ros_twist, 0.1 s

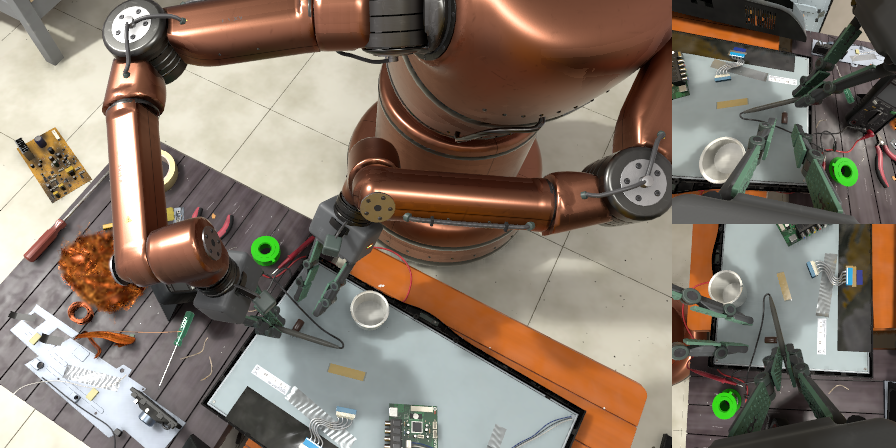R 452 -526 77, 17 28 -94, 86 -51 0, 9. L 426 -448 88, 33 -47 -82, -82 -57 0, 30. Camera 766 -481 1020, -44 10 -89, 26 97 -2

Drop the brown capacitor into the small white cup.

right_twist: {linear: {x: 0.000, y: 0.000, z: 0.000}, angular: {x: 0.00, y: 0.00, z: 0.00}}
right_gripper: {position: 0.000}
left_twist: {linear: {x: 0.036, y: -0.054, z: -0.092}, angular: {x: 0.00, y: 0.00, z: -0.04}}
left_gripper: {position: 0.030}
